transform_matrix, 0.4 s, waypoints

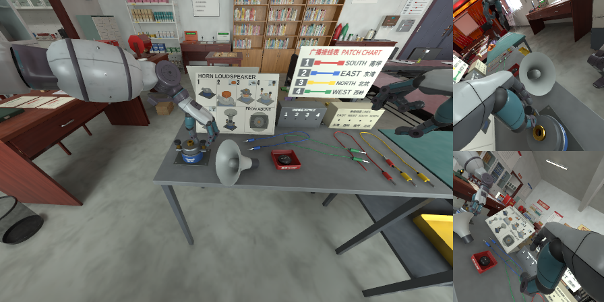R 661 -357 1077, 41 19 -89, 69 57 44, 38, tips 22 18 144, 22 98 145, 9 54 93. L 722 179 900, -2 2 -100, 6 100 2, 28, tips 22 -34 154, 30 -82 154, 5 -83 155. Base. Camera 252 13 1274, 74 11 -66, 14 -99 0
right matrix: -0.596 0.688 0.414 0.661 0.796 0.575 0.190 -0.357 -0.107 0.443 -0.890 1.077; gripper: 0.038; thumb: 0.022 0.018 0.144; index: 0.022 0.098 0.145; middle: 0.009 0.054 0.093
left matrix: -0.998 0.061 -0.016 0.722 0.061 0.998 0.021 0.179 0.017 0.020 -1.000 0.900; gripper: 0.028; thumb: 0.022 -0.034 0.154; index: 0.030 -0.082 0.154; middle: 0.005 -0.083 0.155
base: 0.000 0.000 0.000

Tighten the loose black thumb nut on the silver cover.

right matrix: -0.593 0.692 0.412 0.661 0.798 0.572 0.189 -0.358 -0.105 0.441 -0.891 1.075; thumb: 0.022 0.019 0.144
left matrix: -0.860 -0.510 -0.008 0.721 -0.510 0.860 0.002 0.176 0.005 0.006 -1.000 0.900; gripper: 0.029; thumb: 0.022 -0.033 0.154; index: 0.030 -0.084 0.154
